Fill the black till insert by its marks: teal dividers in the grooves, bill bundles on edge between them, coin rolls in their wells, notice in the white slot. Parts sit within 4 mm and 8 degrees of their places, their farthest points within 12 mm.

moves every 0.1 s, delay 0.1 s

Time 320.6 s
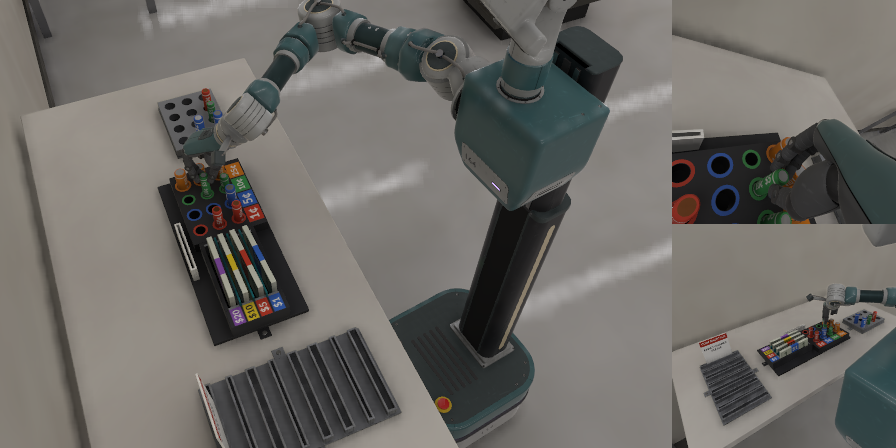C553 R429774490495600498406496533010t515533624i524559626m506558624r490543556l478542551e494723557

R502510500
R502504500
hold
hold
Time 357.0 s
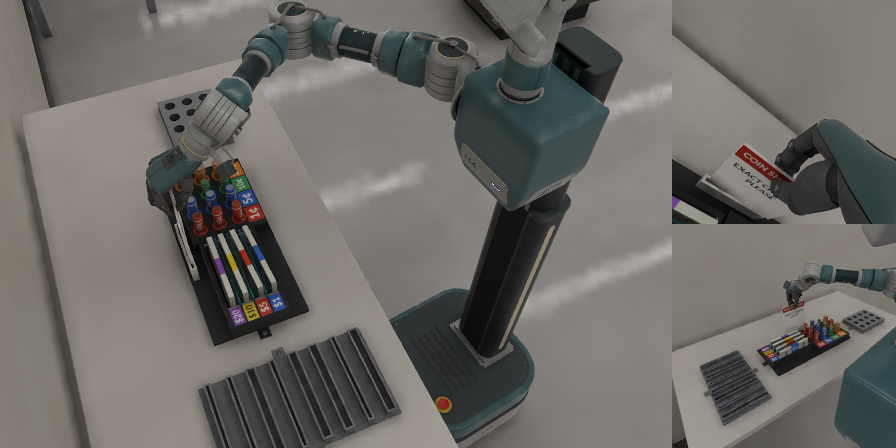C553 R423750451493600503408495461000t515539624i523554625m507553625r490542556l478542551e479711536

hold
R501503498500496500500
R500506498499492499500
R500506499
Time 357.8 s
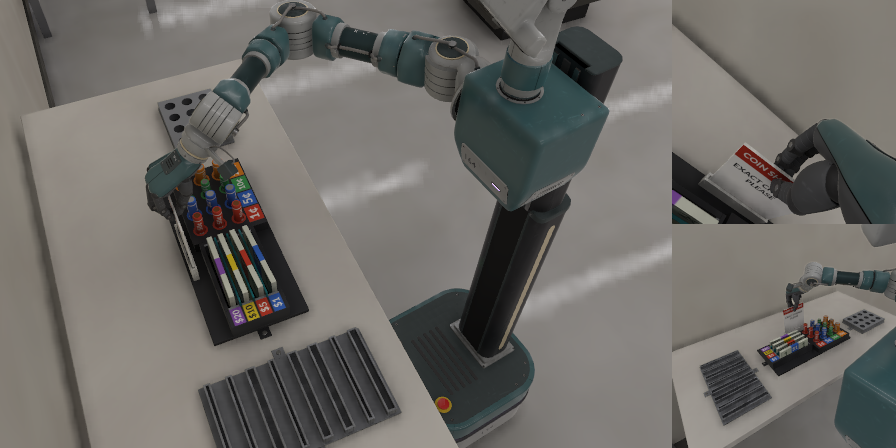C553 R423753450494600501411495455000t515539624i523554625m507553625r490542556l478542551e480712538

R502503499499500500500
R501503501498500500500
R500502503497500499500
R500501503
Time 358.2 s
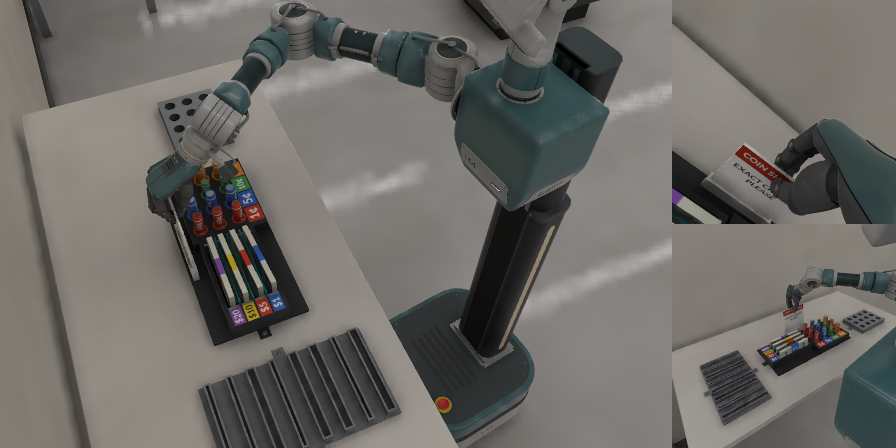C553 R423755450494600499411494455000t515539624i523554625m507553625r490542556l478542551e480713538

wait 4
R502499499
hold
hold
R502499499
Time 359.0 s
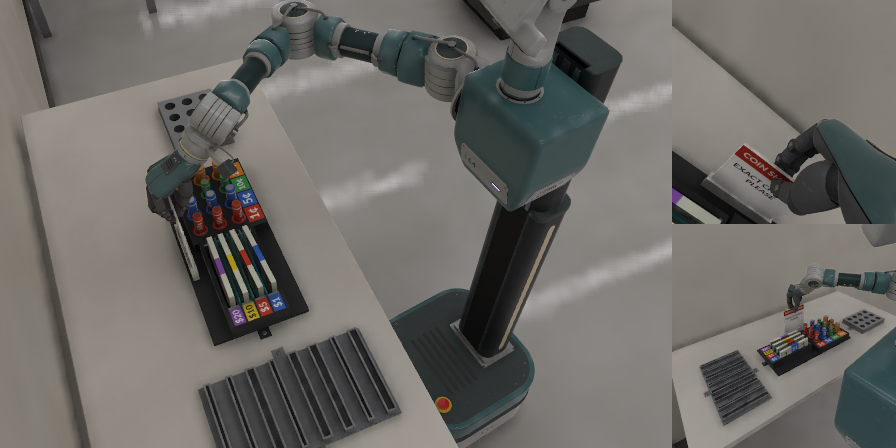C553 R422755451495600498411494455000t515539624i523554625m507553625r490542556l478542551e481713539

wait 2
R502506501499500500500
R502513502498500499500
R502519502
R502519501
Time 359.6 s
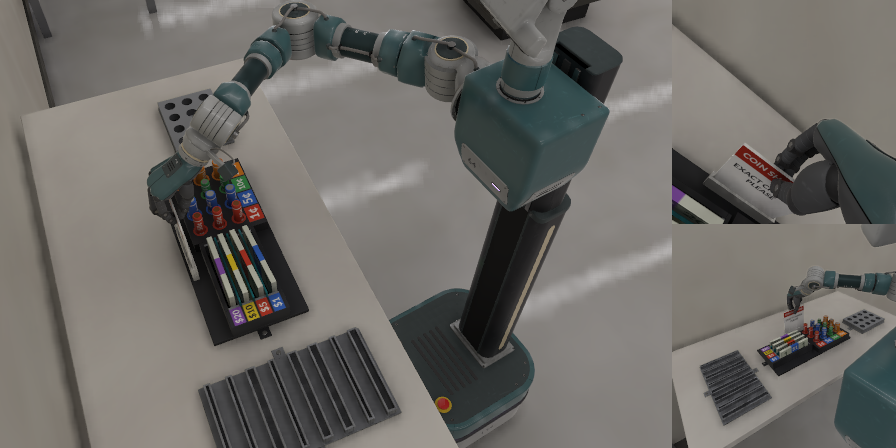C553 R423757451495600497411494455000t515539624i523554625m507553625r490542556l478542551e481714540

R502514500t500512496r500501500
R502506499
R501501499
hold
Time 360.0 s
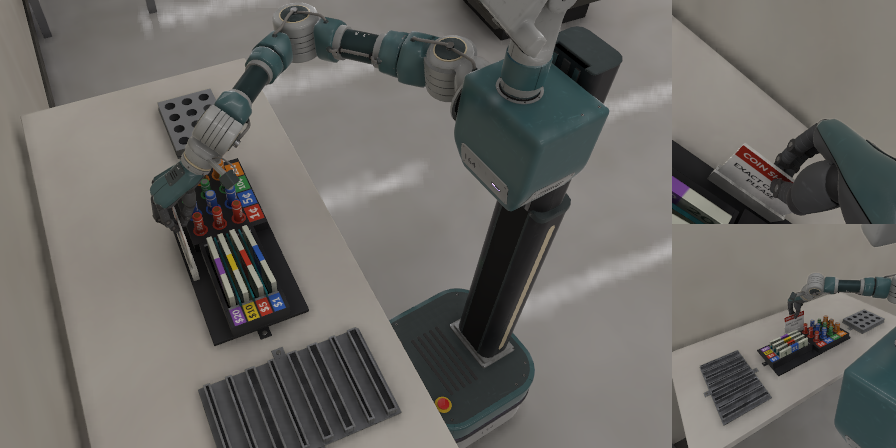C553 R423763451496600496411494455000t515539624i523554625m507553625r490543556l478542551e482716540

hold
R502500500
Rt500510497i500495498m499495498
R502501500t500503499i500498499m500498499
Rt500499500i500501500m500501500
Rt500499500i499502500
R501499499t500498500i499502500m500502500
R502489499t500498500i500503500m500503500
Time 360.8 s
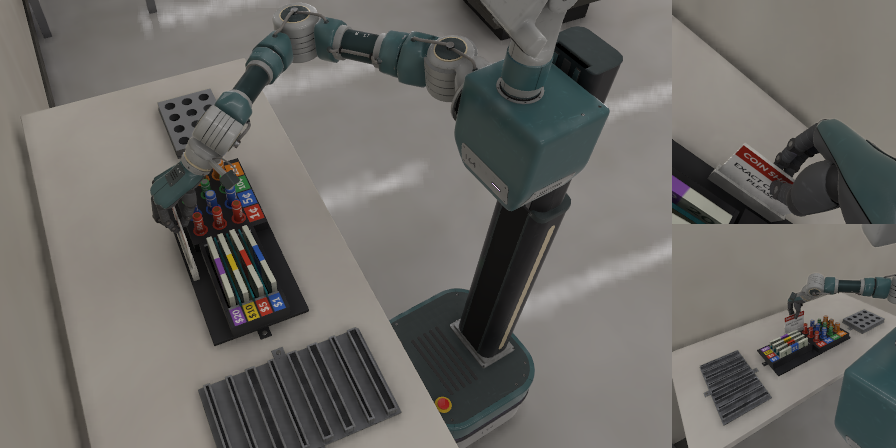C553 R423764451496600496411495455002t515537624i523555625m507554625r490543556l478542551e482716540

R503476500t500494500i500506500m500507500r500499501l500499501
R508463502t500489500i501511500m500512500r500500503
R515457505t500485500i501515500m500516500r500499504l501498505
R524456509t500485500i501515500m500516500r500497505l501499504
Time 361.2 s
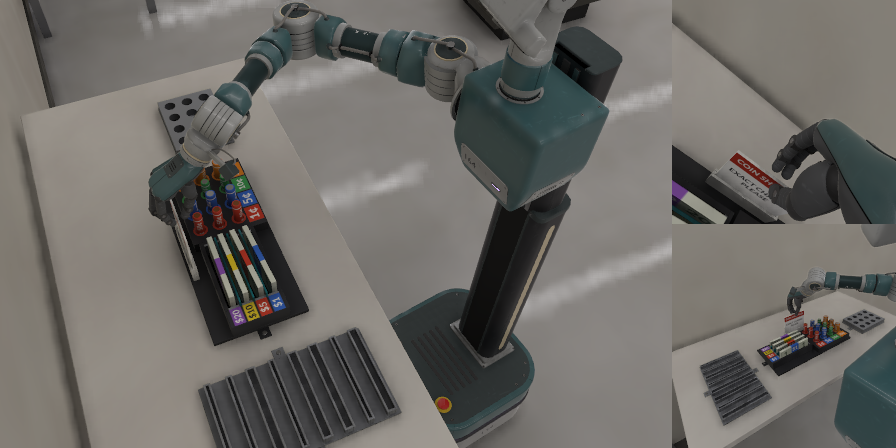C553 R424756451496600496411494455015t515531624i523562625m507561625r490542557l478541551e482714541

R529461512r500498506
R527470512t500495500l501499503
R522478509r500501503
R512487504r500500502l500499503
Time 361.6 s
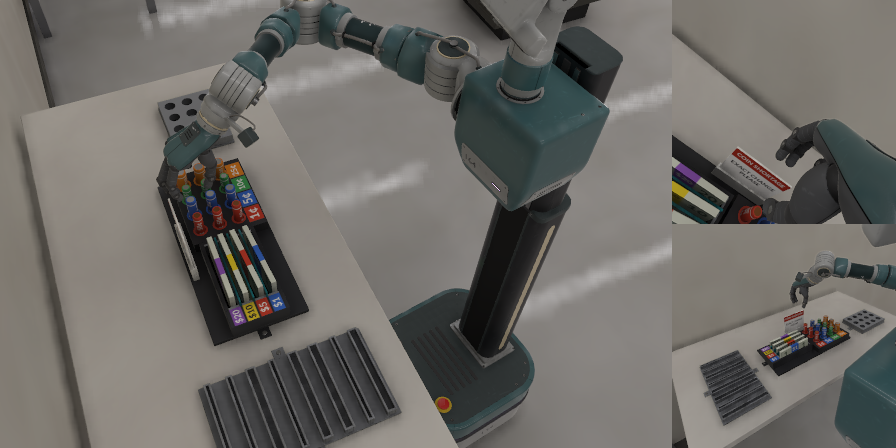C553 R434740456495600496411494455044t515517624i524576625m507577625r490540564l479539556e485709546

hold
hold
Rl500501501
hold
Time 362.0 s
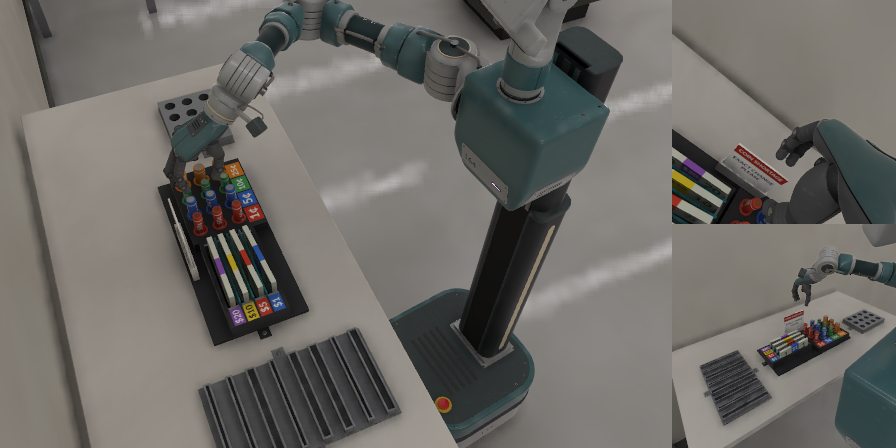C553 R437737457496600496411494455045t515516624i524577625m507577625r490540566l479538559e485708547

hold
hold
hold
hold
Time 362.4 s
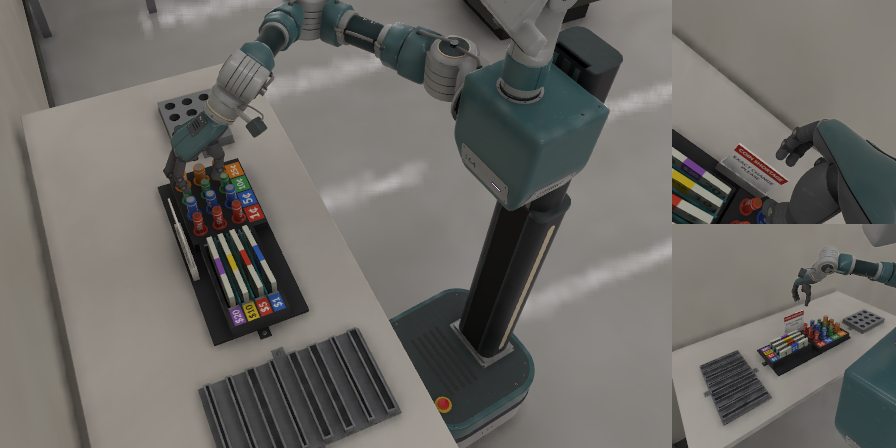C553 R437737457496600496411494455045t515516624i524577625m507577625r490540566l479539560e485708547

hold
hold
hold
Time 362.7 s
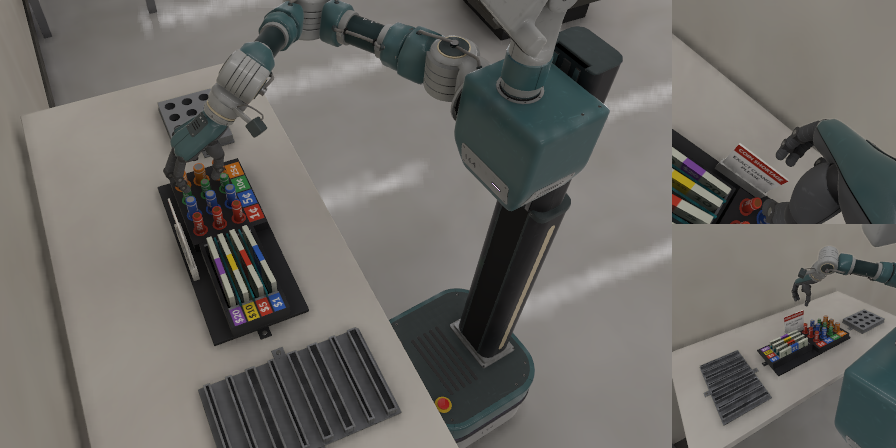C553 R437737457496600496411494455045t515516624i524577625m507577625r490540566l479539560e485708547

hold
hold
hold
R502499500
done
